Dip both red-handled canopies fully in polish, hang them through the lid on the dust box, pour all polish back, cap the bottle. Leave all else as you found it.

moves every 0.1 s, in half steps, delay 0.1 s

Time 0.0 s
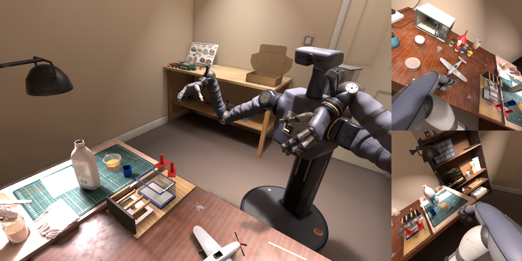C527 R498594519500551414400498499096t515488623i521606624m504606625r487607622l472604602e555643575 L573576398422553533519470594096t515512623i521394624m504394625r487393622l472396602e658585352

hold
B501500498
B503500493
B506500486
B509500479
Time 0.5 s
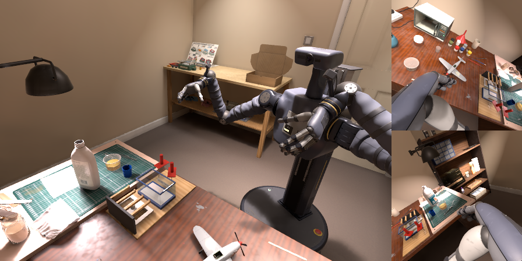C527 R498594521499551414400498500096t515488623i521606624m504606625r487607622l472604602e555643575 L572576398422553534520470593096t515512623i521394624m504394625r487393622l472396602e656585352

B513500473
R500500502 B516500466
B518499459
L498500502 B520499453
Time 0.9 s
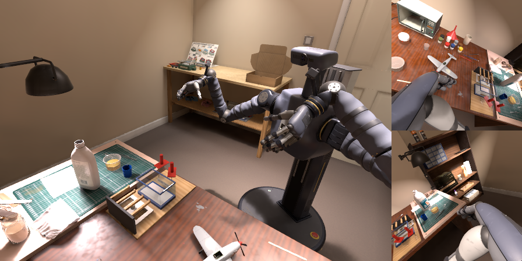C527 R496594531492551415400498509096t515488623i521606624m504606625r487607622l472604602e557643580 L558576403426553541528470591096t515512623i521394624m504394625r487393622l472396602e640585349

B523499449
R500500502 B526499444
B529498438
L498500502 B530498433
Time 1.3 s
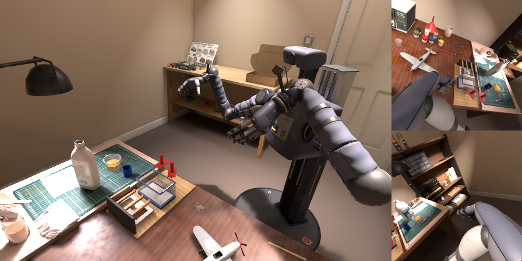C527 R495594552478551417403498525096t515488623i521606624m504606625r487607622l472604602e563643589 L536576415433553552543470585096t515512623i521394624m504394625r487393622l472396602e609585349

B532498430
B534498427
B535497423
R500502502 B536497420
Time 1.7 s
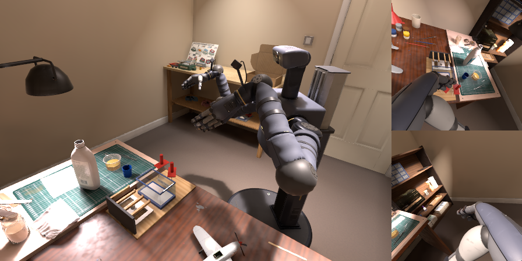C527 R498594579460551424411498545096t515488623i521606624m504606625r487607622l472604602e573643601 L508576437446553565560470574096t515512623i521394624m504394625r487393622l472396602e567585356

B537497420
B538497419
B538497416
B538497416
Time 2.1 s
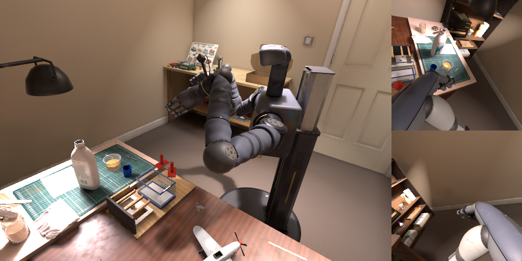C527 R510594609443551436425498566096t515488623i521606624m504606625r487607622l472604602e587643611 L484576468464553577577470557096t515512623i521394624m504394625r487393622l472396602e521585375

B538497416
B538497417
B538497418
B537497421
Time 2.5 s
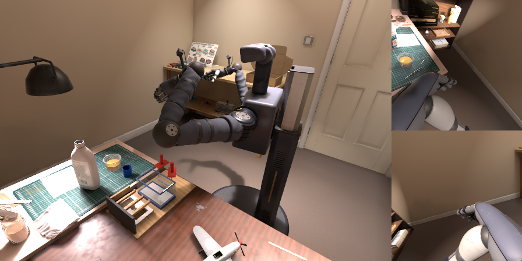C527 R529594635428551453444498583096t515488623i521606624m504606625r487607622l472604602e604643617 L468576505485553583589470535096t515512623i521394624m504394625r487393622l472396602e480585406

B535497423
B534497426
B532497430
B531497434
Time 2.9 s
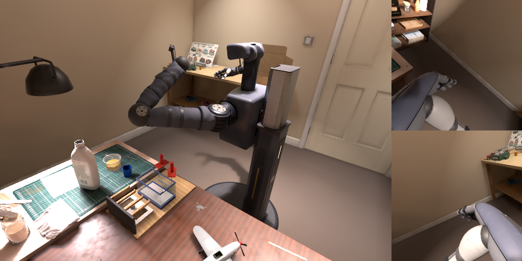C527 R551594654419551471465498594096t515488623i521606624m504606625r487607622l472604602e621643619 L462576542505553584594470514096t515512623i521394624m504394625r487393622l472396602e450585443

B529498439
B526498444
R498498498 B524498448
B522498452
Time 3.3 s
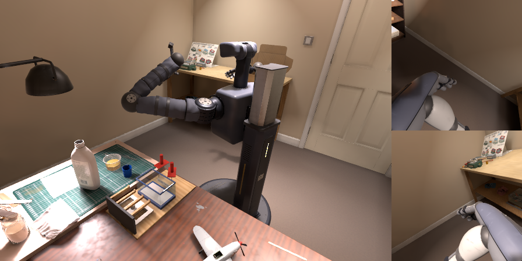C527 R572594665415551486483498598096t515488623i521606624m504606625r487607622l472604602e634643618 L463576572520553582595470496096t515512623i521394624m504394625r487393622l472396602e433585478

R500500500 B519498460
B515498466
B513499472
R498498498 L500498496 B510499477
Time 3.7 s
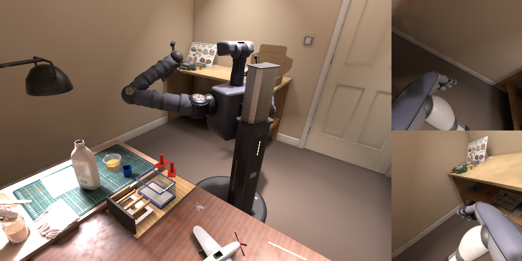C527 R585594670414551496495498600096t515488623i521606624m504606625r487607622l472604602e642643615 L467576590530553579594470485096t515512623i521394624m504394625r487393622l472396602e425585502

L498500498 B507499483
R498500500 B504499489
B501499496
B500499502
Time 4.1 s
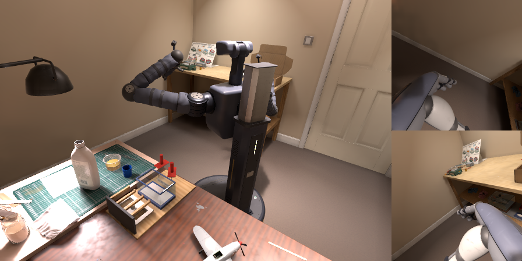C527 R590594671414551500498498600096t515488623i521606624m504606625r487607622l472604602e645643614 L468576596533553578594470481096t515512623i521394624m504394625r487393622l472396602e423585512

B500499507
B500499513
B500499520
R498498500 L498500498 B500499526
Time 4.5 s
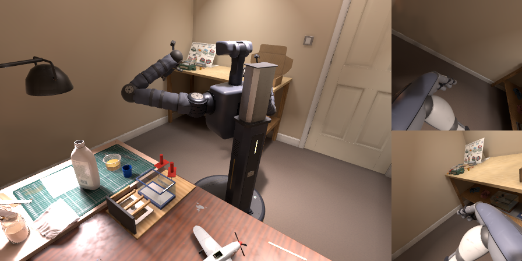C527 R585594672414551497495498600096t515488623i521606624m504606625r487607622l472604602e643643616 L466576593530553579594470484096t515512623i521394624m504394625r487393622l472396602e423585509

B501499532
L498500498 B501499537
R498500500 B501499542
B501499547
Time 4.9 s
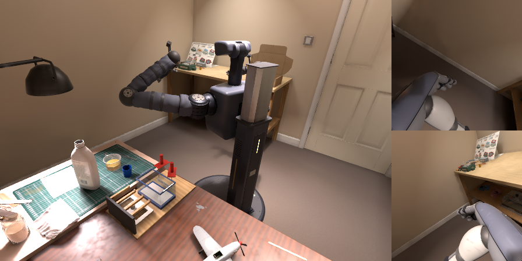C527 R569594674415551488485498599096t515488623i521606624m504606625r487607622l472604602e634643624 L459576583522553582595470494096t515512623i521394624m504394625r487393622l472396602e424585496

B501499551
B501499556
B501499559
L500500498 B502499563
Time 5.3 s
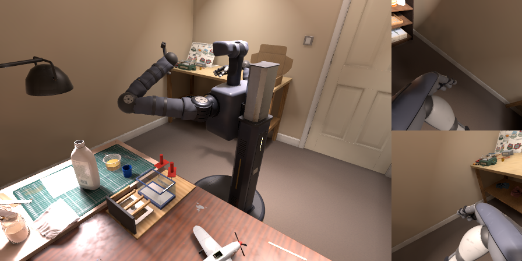C527 R544594673418551475470498595096t515488623i521606624m504606625r487607622l472604602e617643633 L450576566509553584595470509096t515512623i521394624m504394625r487393622l472396602e429585475

R498500500 B502499567
R498500500 B502499572
B502499575
B502499577
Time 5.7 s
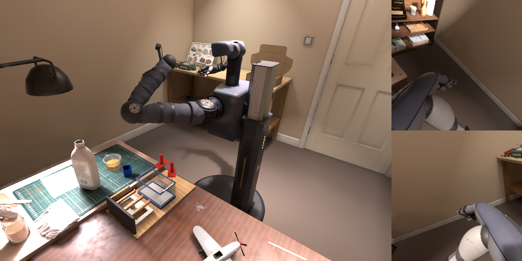C527 R516594668424551461453498588096t515488623i521606624m504606625r487607622l472604602e592643642 L443576545494553584592470526096t515512623i521394624m504394625r487393622l472396602e441585449

B502499579
B503499581
B503499583
B502498586
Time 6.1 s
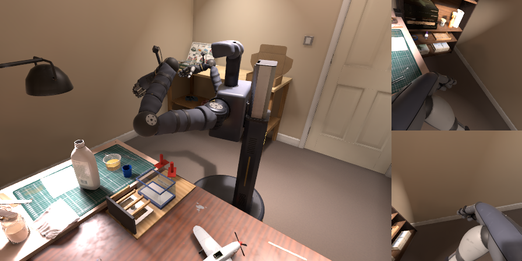C527 R478594651437551442432498573096t515488623i521606624m504606625r487607622l472604602e562643646 L440576513472553580582470549096t515512623i521394624m504394625r487393622l472396602e460585423

B502498587
L502498498 B503498587
R500500500 B503498587
B502498588
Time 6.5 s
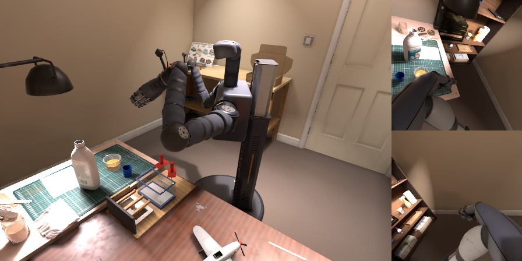C527 R447594625454551428415498553096t515488623i521606624m504606625r487607622l472604602e529643642 L445576482452553570566470568096t515512623i521394624m504394625r487393622l472396602e487585400

B502498587
B502498585
B503498584
B503498583
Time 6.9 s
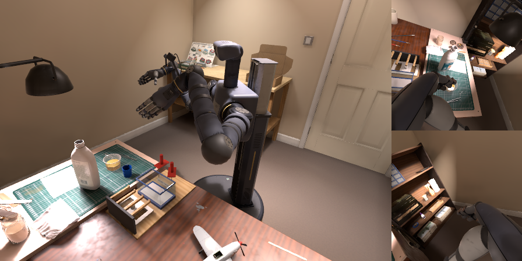C527 R423594592474551418404498529096t515488623i521606624m504606625r487607622l472604602e498643630 L458576453436553555547470583096t515512623i521394624m504394625r487393622l472396602e520585386

B502498583
B502498580
B502498576
B503498573
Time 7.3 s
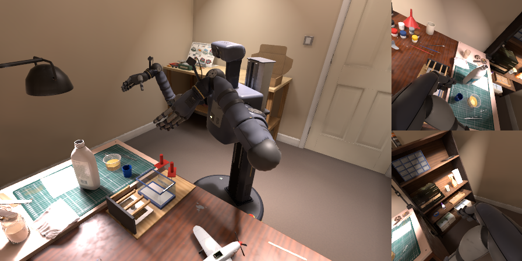C527 R409594556494551414400498505096t515488623i521606624m504606625r487607622l472604602e472643611 L477576430424553538525470592096t515512623i521394624m504394625r487393622l472396602e554585380

B503498570
B503498566
B503497562
B504497558
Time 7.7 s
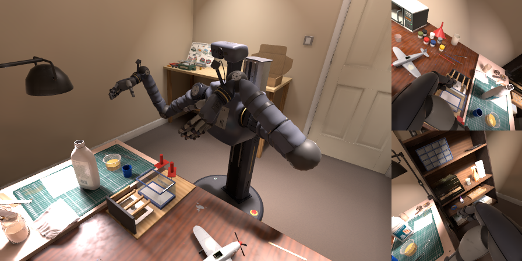C527 R405594528510551415401498487096t515488623i521606624m504606625r487607622l472604602e455643590 L494576417419553523508470595096t515512623i521394624m504394625r487393622l472396602e583585381

R500500502 B504497554
B503497551
L500500500 B502497546
L500500502 B502497539
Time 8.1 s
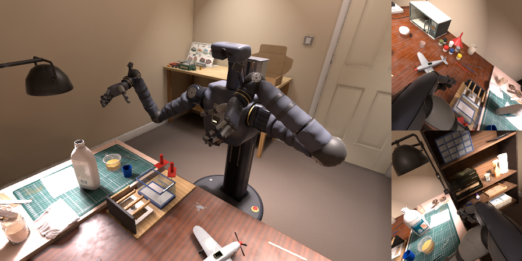C527 R405594499526551418405498469096t515488623i521606624m504606625r487607622l472604602e444643572 L514576406416553508490470595096t515512623i521394624m504394625r487393622l472396602e606585387

R500500502 B502497533
B502497529
R500500502 B502497524
B502497519
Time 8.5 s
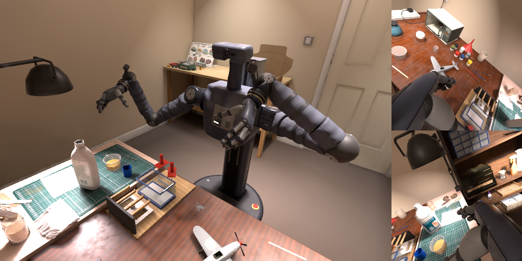C527 R408594484534551421409498460096t515488623i521606624m504606625r487607622l472604602e439643559 L525576402415553500481470593096t515512623i521394624m504394625r487393622l472396602e619585392

B501497513
R498500502 L498500500 B500497508
R500500502
hold
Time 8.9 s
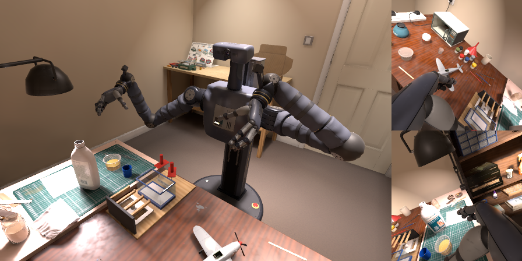C527 R409594479537551422410498456096t515488623i521606624m504606625r487607622l472604602e437643553 L529576401415553497478470593096t515512623i521394624m504394625r487393622l472396602e624585395

hold
hold
hold
B500500500
Li499500500m500504500
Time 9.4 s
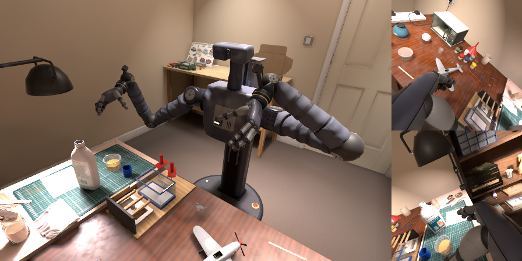C527 R409594479536551422410498456096t515488623i521606624m504606625r487607622l472604602e437643553 L529576401415553497478470593096t515512623i521394624m504394625r487393622l472396602e624585395

Li498500500m500524497r500516501l500505502
Li496500500m501551480r500544493l502529507
Li495500500m502556456r502563465l506558492
Lm502536456r503550448l507559464
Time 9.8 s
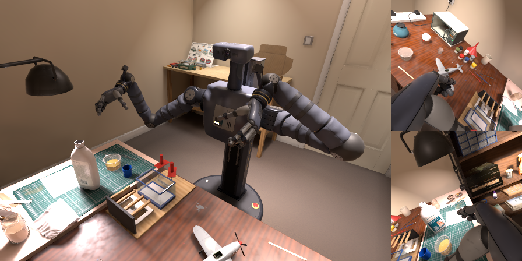C527 R409594479536551422410498456096t515488623i521606624m504606625r487607622l472604602e437643553 L529576401415553497478470593090t515512623i519394624m504419621r487411622l472404606e624585395

Lm501513472r502522456l505535455
Lm501503491r501504479l501508466
Lm500501495l500500486
Lt500498501i500502501r500500495l501500494
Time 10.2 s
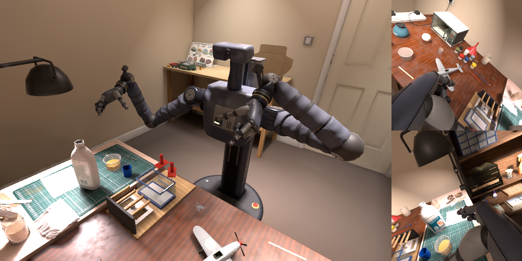C527 R409594479536551422410498456096t515488623i521606624m504606625r487607622l472604602e437643553 L529576401415553497478470593071t515512623i515396624m506456578r490460570l478461564e624585395

L493508495498502500500t500490501i500511501
L481518488496506500500t500489501i500512501
L467532476494514497500t500486501i500512500r500500499
L452544464492520497500i500510500
